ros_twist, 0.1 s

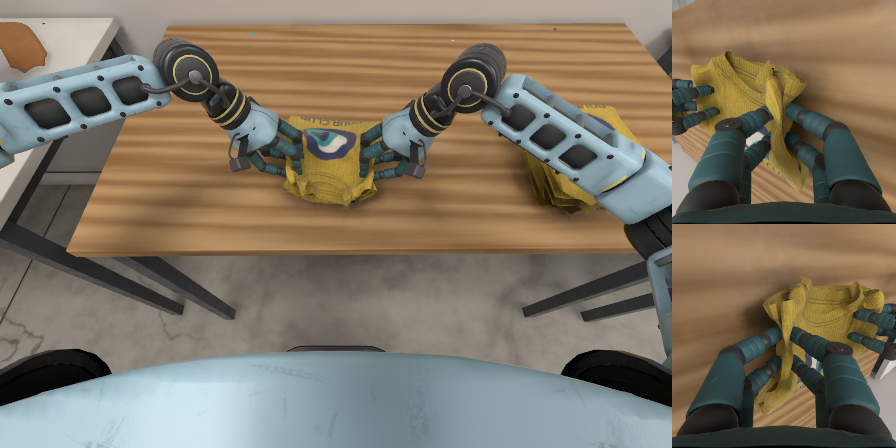R 470 -64 58, 7 50 -87, 4 87 50, 2, tips 18 -8 131, 19 10 132, -19 10 133, -19 -8 132. L 477 84 58, 3 -50 -87, 4 87 -50, 3, tips 19 8 131, 19 -11 132, -19 -12 133, -19 7 132. Base. Head 0 62. Camera 118 0 492, 47 0 -88, 0 -100 0

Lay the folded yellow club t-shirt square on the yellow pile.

right_twist: {linear: {x: 0.034, y: -0.001, z: 0.082}, angular: {x: 0.00, y: -0.19, z: -0.10}}
right_gripper: {position: 0.000}
right_thumb: {thumb_x: 0.000, thumb_y: 0.000, thumb_z: 0.000}
right_index: {index_x: 0.000, index_y: 0.000, index_z: 0.000}
right_middle: {middle_x: 0.000, middle_y: 0.000, middle_z: 0.000}
right_ring: {ring_x: 0.000, ring_y: 0.000, ring_z: 0.000}
left_twist: {linear: {x: 0.038, y: -0.003, z: 0.086}, angular: {x: 0.00, y: -0.17, z: 0.13}}
left_gripper: {position: 0.000}
left_thumb: {thumb_x: 0.000, thumb_y: 0.000, thumb_z: 0.000}
left_index: {index_x: 0.000, index_y: 0.000, index_z: 0.000}
left_middle: {middle_x: 0.000, middle_y: 0.000, middle_z: 0.000}
left_ring: {ring_x: 0.000, ring_y: 0.000, ring_z: 0.000}
cmd_vel: {linear: {x: 0.000, y: 0.000}, angular: {z: 0.00}}
head: {pan: 0.00, tilt: 0.00}
